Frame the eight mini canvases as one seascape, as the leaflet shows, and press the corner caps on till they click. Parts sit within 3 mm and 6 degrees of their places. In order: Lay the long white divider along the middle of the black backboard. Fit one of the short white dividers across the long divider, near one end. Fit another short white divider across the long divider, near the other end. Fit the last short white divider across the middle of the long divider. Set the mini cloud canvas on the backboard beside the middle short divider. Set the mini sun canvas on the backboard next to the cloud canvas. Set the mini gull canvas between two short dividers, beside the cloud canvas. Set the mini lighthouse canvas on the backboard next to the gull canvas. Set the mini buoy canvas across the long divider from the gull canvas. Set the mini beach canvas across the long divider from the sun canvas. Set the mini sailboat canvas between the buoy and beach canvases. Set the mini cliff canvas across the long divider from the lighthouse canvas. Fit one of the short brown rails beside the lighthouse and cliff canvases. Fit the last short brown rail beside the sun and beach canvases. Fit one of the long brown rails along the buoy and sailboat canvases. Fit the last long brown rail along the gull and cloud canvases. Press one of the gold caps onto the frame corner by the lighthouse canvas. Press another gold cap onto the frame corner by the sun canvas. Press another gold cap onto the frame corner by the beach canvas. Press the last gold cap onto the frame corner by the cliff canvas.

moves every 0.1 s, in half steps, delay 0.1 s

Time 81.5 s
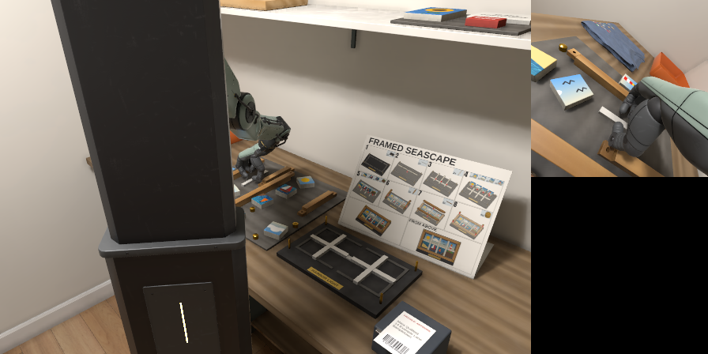C528 R478692600500600500424500565011t523535628i523577630m508553589r487548580e475593515

R500496500
R502482499
R503468501t500498500i500502500
R510454506499500498500t500495500i500506500
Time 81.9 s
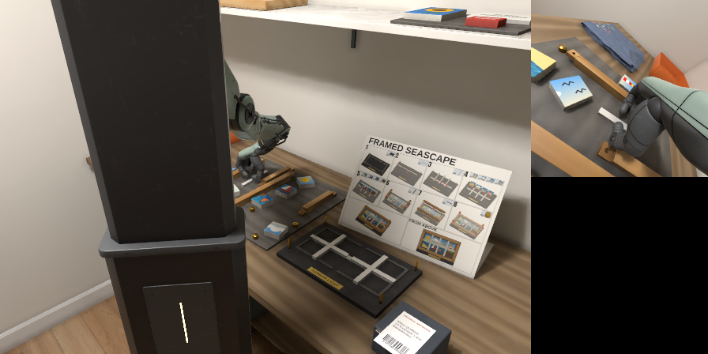C528 R478690600500600500424500564011t523535628i523577630m508553589r487548580e474594514

R521442513495500496500t500491500i499509500
R537436520492500493500t499491500i498510500
R548432528491500492500t497489506i497510505
R549428530492500491500t495489512i497510511
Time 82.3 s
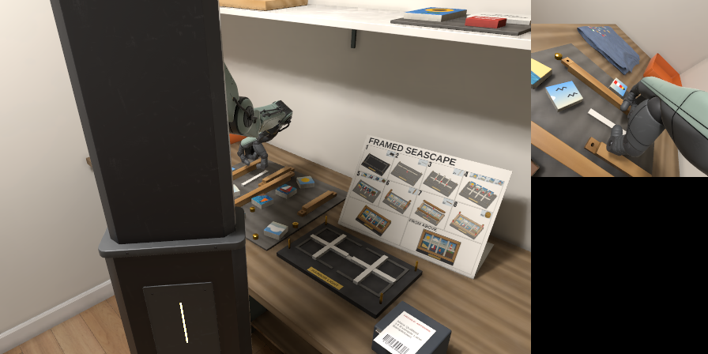C528 R483678602504600497424504564024t522527628i522586631m508553589r487548580e474594513

R544428525492500491500t497489516i498511516
R540432521493500492500t499490514i499508513
R537438520493500492500t503494508
R531454517494500494500i500502503
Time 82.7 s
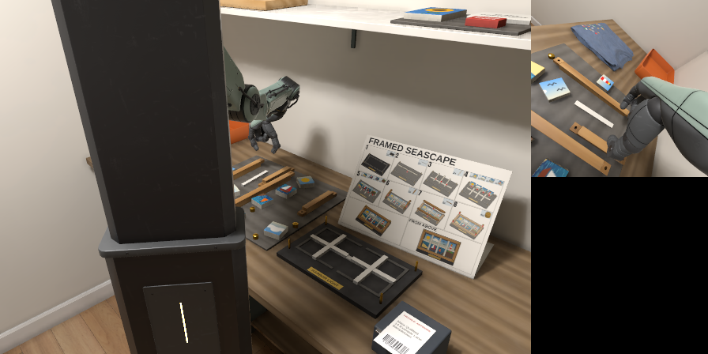C528 R494662608510599492424513564045t518513645i519601647m508553589r487548580e478588520

R521470513495500496500t502499501
R511486507
Rt499499500
Rt498500500
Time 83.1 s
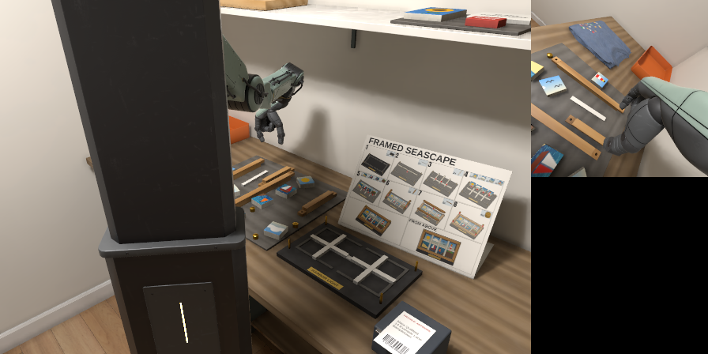C528 R499655611513599489425517564049t521510649i519603650m508553589r487548580e481583524

hold
hold
R500508500e500508500
R500522500e500522500
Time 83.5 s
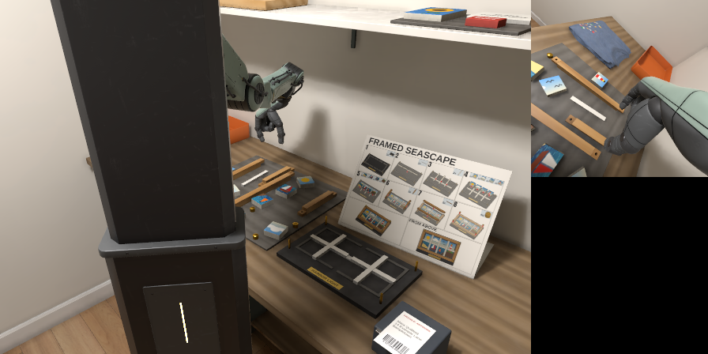C528 R499655611513599489425517564049t519510649i519603650m508553589r487548580e481583525

R500536500e500534500
R500546500e501538502
R500550500e501538502
R500542500e500538500
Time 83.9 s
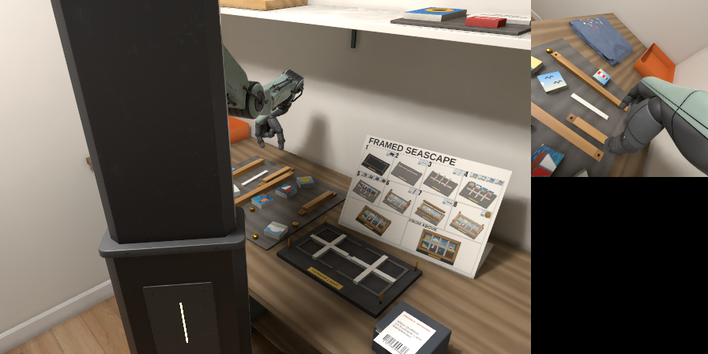C528 R499662611513598489425517564049t519510649i519603650m508553589r487548580e481589525

R500536500e500538500
R500536500e500538500
R500538500e500540500
R500538500e500540500
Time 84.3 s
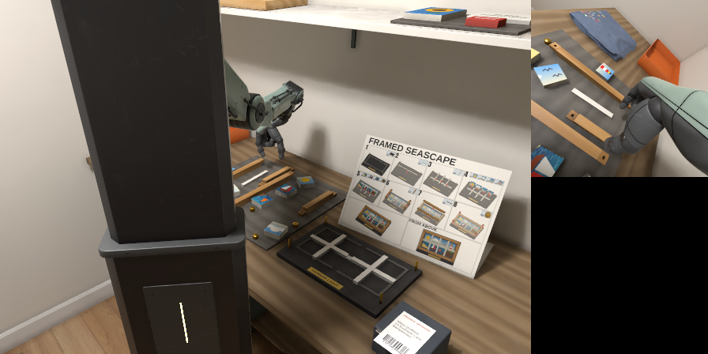C528 R499672611513598489425517564049t519510649i519603650m508553589r487548580e481598525

R500538500e500540500
R500536500e500540500
R499530498e499542498
R499516498e499530498
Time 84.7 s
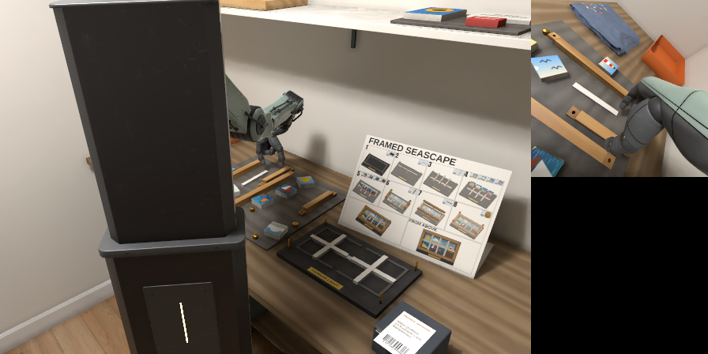C528 R499680611513599489425517564049t519510649i519603650m508553589r487548580e481607525

R500504500e500512500
hold
hold
R510494506499500498500
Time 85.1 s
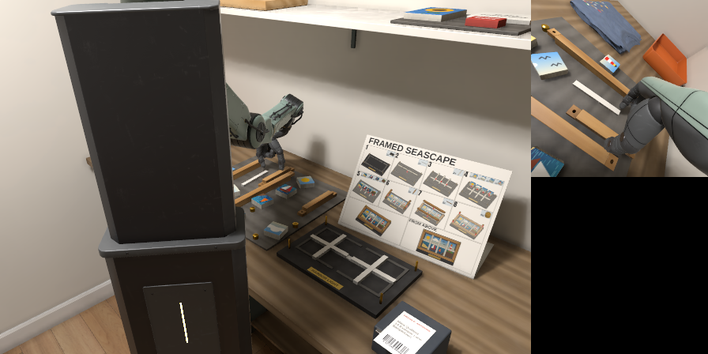C528 R499682611513599489425517564049t519510649i519603650m508553589r487548580e481611524

R520486511496500498500
R521488513495500496500
R517494509
R509498504499500498500
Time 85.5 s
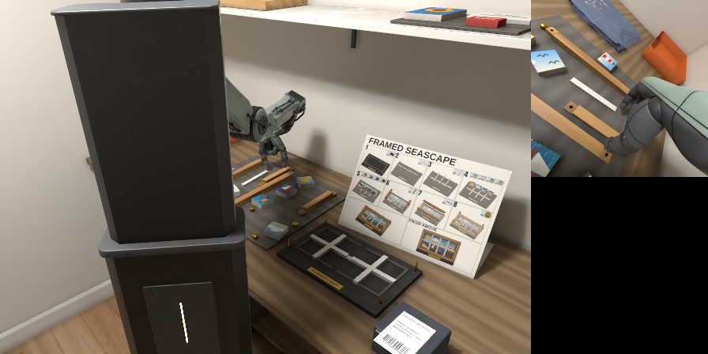C528 R503680613515598487425520563049t519510649i519603650m508553589r487548580e483606528

R503498501
hold
hold
hold
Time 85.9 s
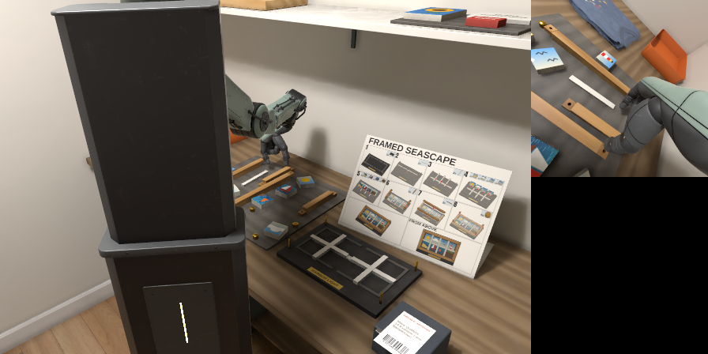C528 R504680613516598487425521563049t519510649i519603650m508553589r487548580e484605529

R500504500
R500522500
R500538500
R500534500
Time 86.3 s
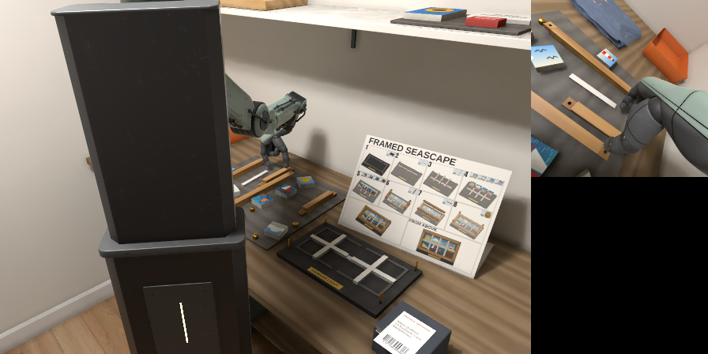C528 R504683613516598486425521563049t519510649i519603650m508553589r487548580e484604530

R497518499
R491506492
R485500481
R482500476
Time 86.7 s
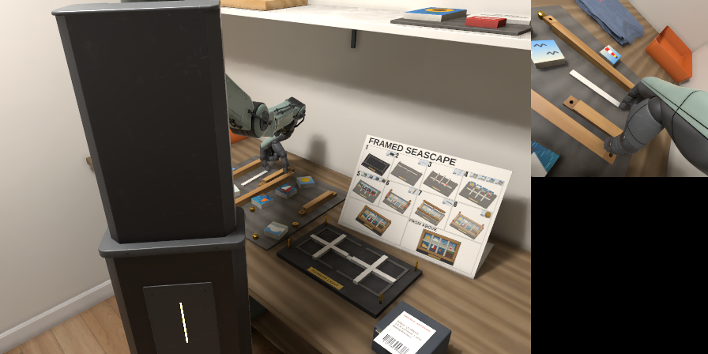C528 R502687612516598486425521563049t519510649i519603650m508553589r487548580e484604529

R481500479
R488498486
R498492497
R501474502
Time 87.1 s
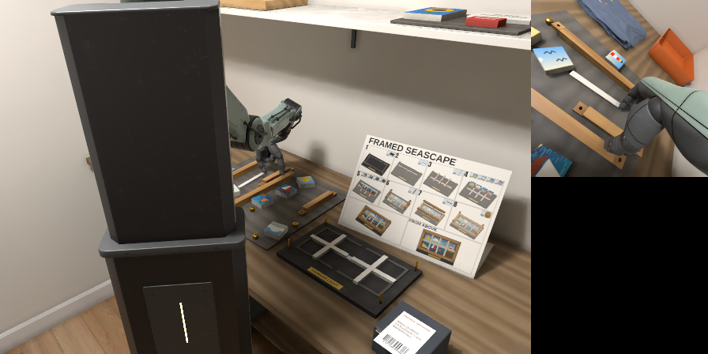C528 R499686608516598487425521563049t519510649i519603650m508553589r487548580e480612523

R495458499t500501499i500499500
R468472484504500507500t500505494i500495494
R440496467510500513500t501509486i501492488
R428510458511500515500t502511482i502491484
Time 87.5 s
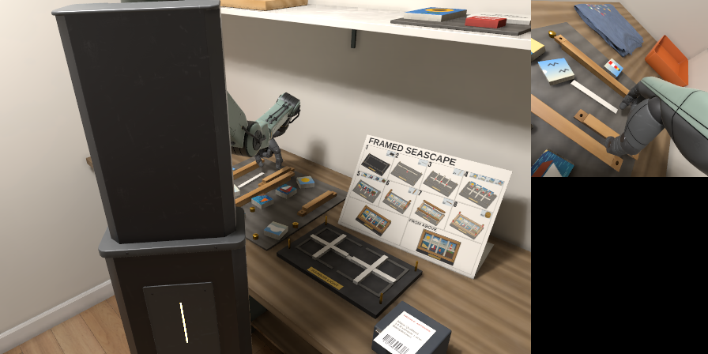C528 R495680606513599489425517564043t520514645i519598647m508553589r487548580e478615520

R426510459511500515500t502508486i502492486
R424510460511500515500t502508493i502491492
R431510464510500513500t501509498i502490497
R458508478505500509500t500510499i501494499
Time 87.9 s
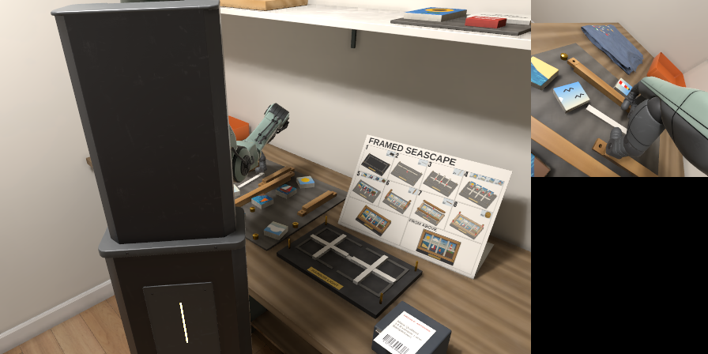C528 R478682597503600498424504564025t522526629i522586631m508553589r487548580e470627506

R484504493t500506500i501495500
Ri500495500
Rt500499500i500496500
R500500500501500502500t500500499
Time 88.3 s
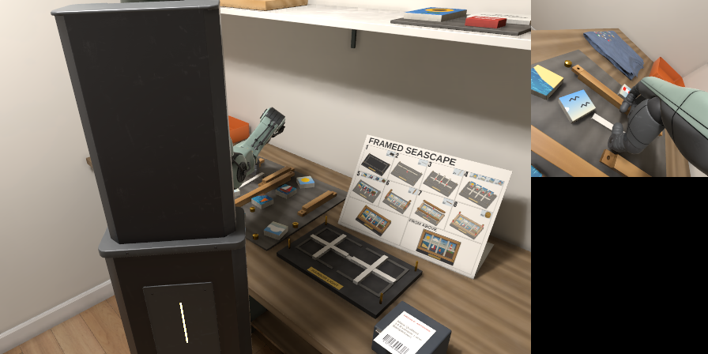C528 R475682596501600499424501565013t522533629i523579631m508553589r487548580e467630501

Rt500501500
R501506497t500501499i500497499m500500499r500500499
R502522499t500501500i500499500m500500501r499500500
R502536499500498500500i500499500m500500501r499500500
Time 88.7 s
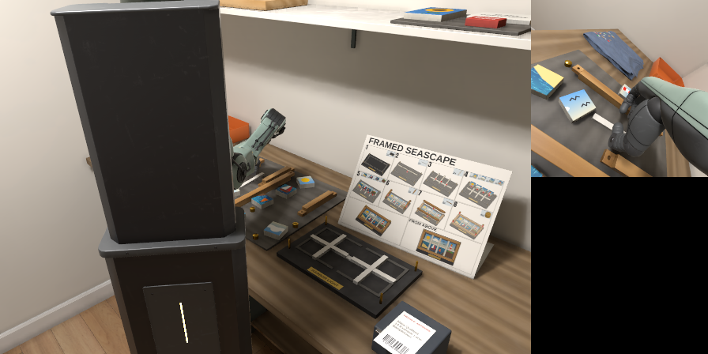C528 R475684596500600500424500565012t522534628i523577630m508553589r487548579e468630501

R502540499t500501500i500501500m500500501r500500501
R501538497t500501500i500501500r501500500
R499532498
R499526498t500502500i500498500
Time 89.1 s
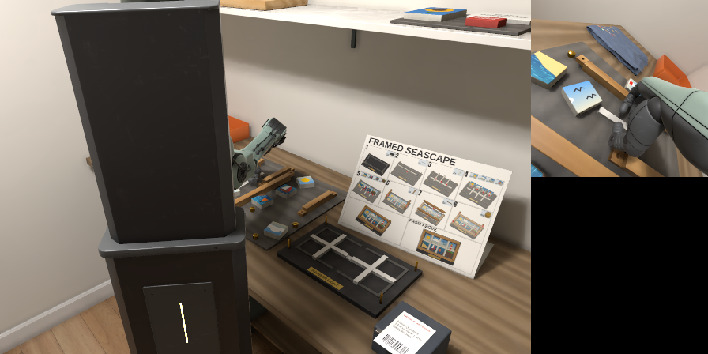C528 R475692595500600500423500564011t522535628i523578630m508552590r487548580e468630501

R500516500t500505500i500495500
R500510500
Ri501495500
Ri501496500
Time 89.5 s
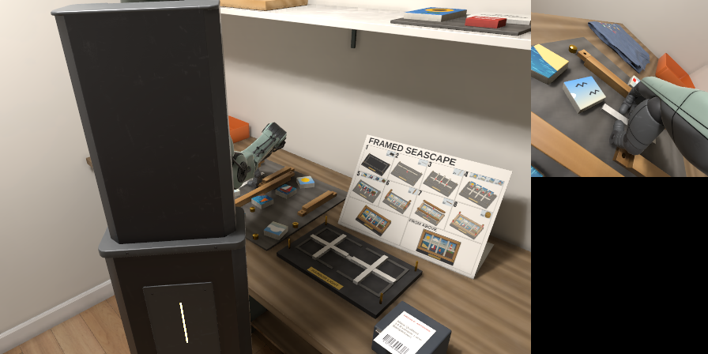C528 R475695595500600500423500564005t522539628i524573630m508552590r487548580e468630501

Ri500496500
Rt500498500i500500501
Rt500499499i500499499m500500499
R500500500t501502499i501498499m500500497r500500497
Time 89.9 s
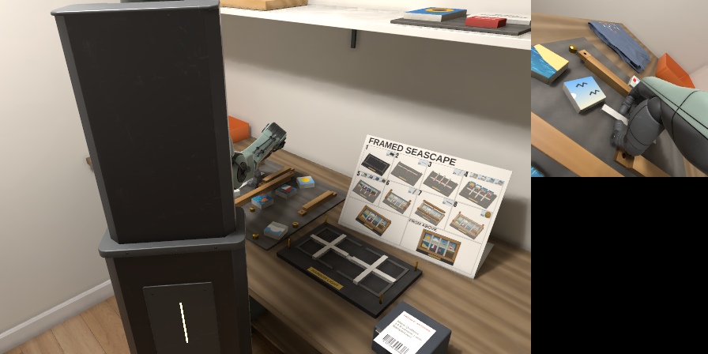C528 R475695595500600500423500564004t522539628i524571630m508552590r487548580e468630501

R500492500t501506498i501494498m500500496r500500496
R500480500m500500496
R500466500m500500496r500500496
R500464500t500505499i500495498m500500496
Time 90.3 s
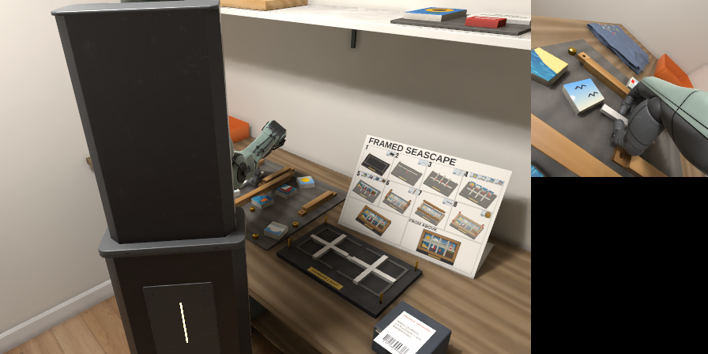C528 R475693595500600500423500564001t523540628i525569630m508553585r487548576e468630501

R500478500m500500496r500500497
Ri501494497m500500496r500501497
Rt501505498m500500496r500501497
hold
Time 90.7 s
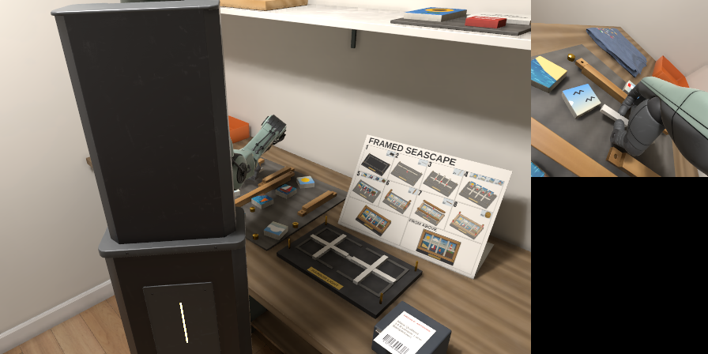C528 R475689595500600500423500564001t522540628i524569630m508553580r487549572e468630501

R501496502m500501497r500501497
R502484499
R503472494
R511464480m500501499r499502499
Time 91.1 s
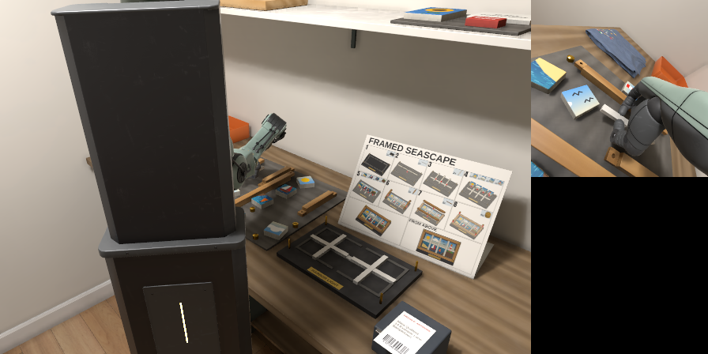C528 R475686595500600500423500564002t522540628i524569630m508554577r487550568e468630501

R519462469
R519472469
R512486477
R506494490
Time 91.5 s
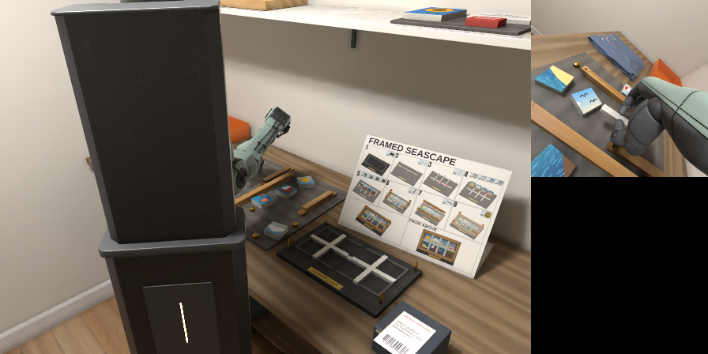C528 R479679589500600501423500564002t522540628i524569630m508554576r486552568e468632497

R502498499
hold
hold
R500498500
R500490500e499490498
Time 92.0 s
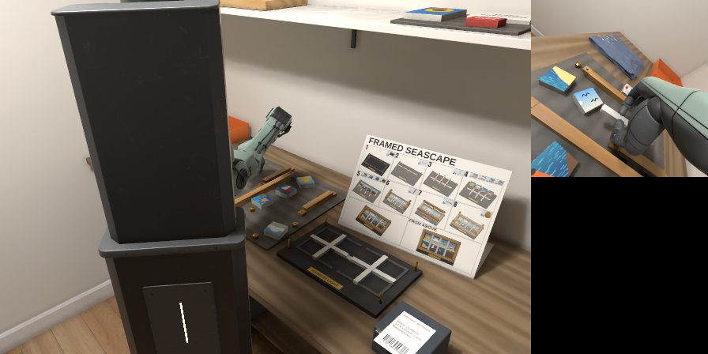C528 R479679588500600500423500564002t522540628i524569630m508554576r486552568e468632496

R500476500e499476498
R500462500e499464498
R500452500e500460500
R500452500e500460500
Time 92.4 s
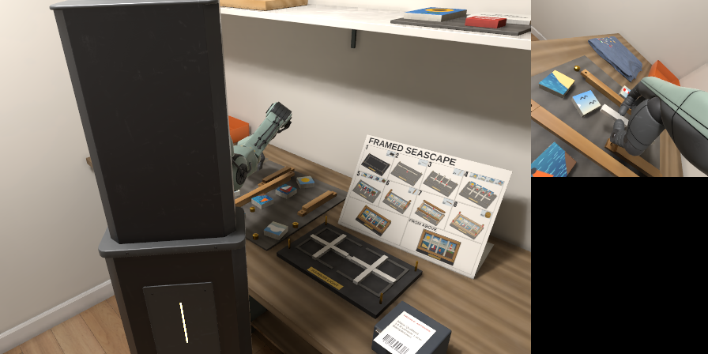C528 R479674588500600500423500564002t522540628i524569630m508554576r486552568e468628496

R500458500e499462498
R500462500e499462498
R500462500e499462498
R500462500e499462498
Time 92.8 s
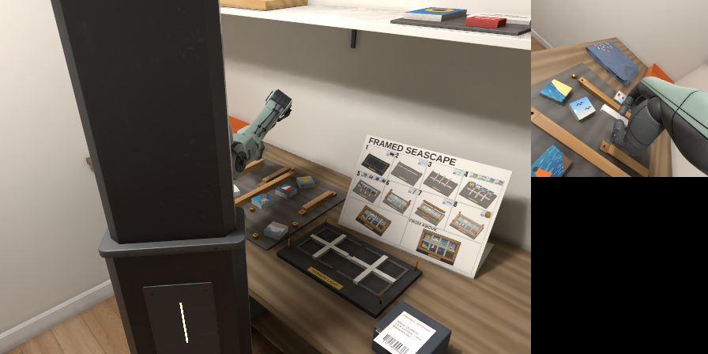C528 R479664588500600500423500564002t522540628i524569630m508554576r486552568e468619496

R500462500e499462498
R500462500e499462498
R500464500e499462498
R500472500e498462497
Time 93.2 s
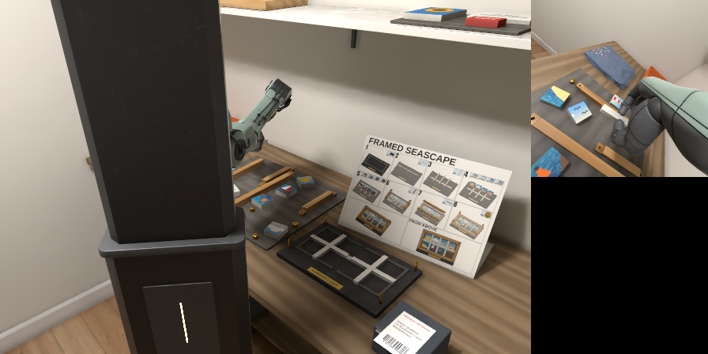C528 R479655588500600500423500564002t522540628i524569630m508554576r486552568e468610496

Re498474497
R500498500
hold
hold
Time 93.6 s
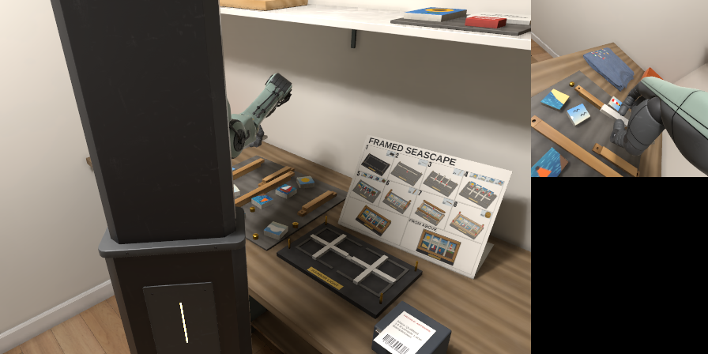C528 R479652588500600500423500564002t522540628i524569630m508555576r486552568e468604496

hold
R507498484500502500500
R518500467
R532504447502502499500
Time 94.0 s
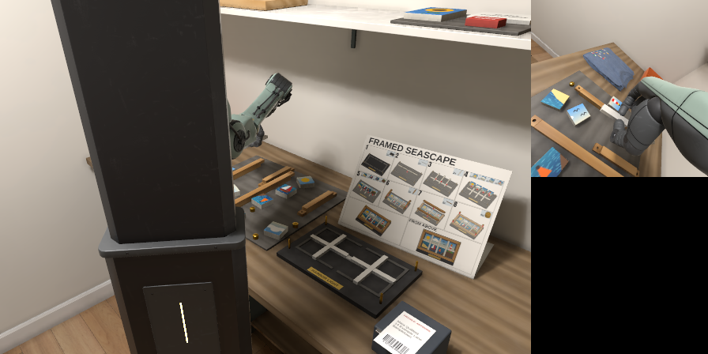C528 R480652587500600500423500564002t522540628i524569630m508555576r486552568e468605495

R542506432
R547510420500504500500
R551514416
R552518413497502499500
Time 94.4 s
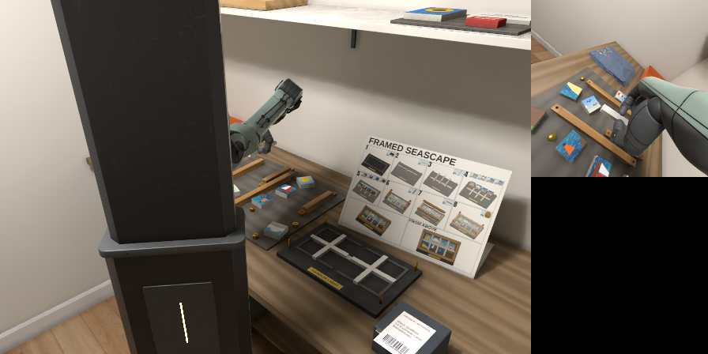C528 R488653573500600502425499566002t522540628i524569630m508554576r486552568e467609485

R553520415497502499500
R553522415499504498500
R551524416
R551526416497502499500
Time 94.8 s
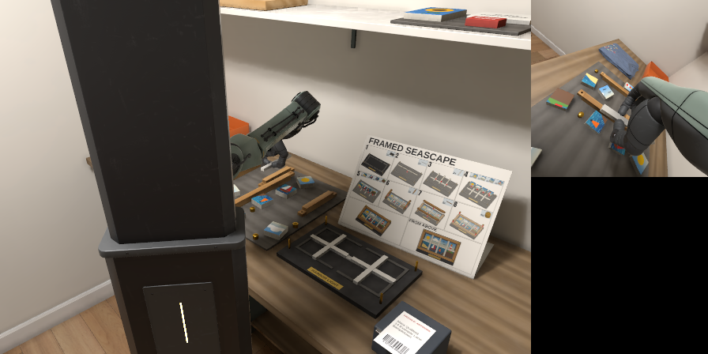C528 R500657554500600502426499568002t522540628i524569630m508554576r486552568e466611475

R551528416497504499500
R551528416
R551528416497502499500
R551530416496502498500
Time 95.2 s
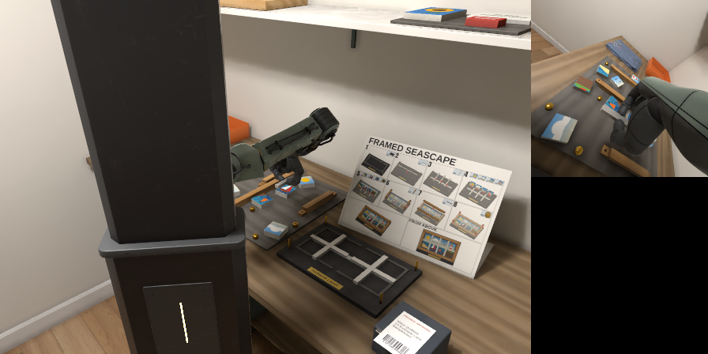C528 R511663535500600502428499570002t522540628i524569630m508554576r486552568e465612469

R551530416498504497500
R553528415
R553526415497502499500
R553524415497502499500
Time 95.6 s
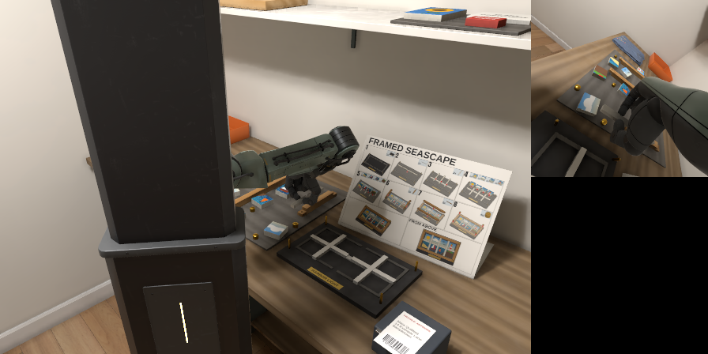C528 R523669516501600503430499571002t522540628i524569630m508554576r486552568e467612466

R553522415497504499500
R553520415
R553518415497502499500
R554520414498504497500
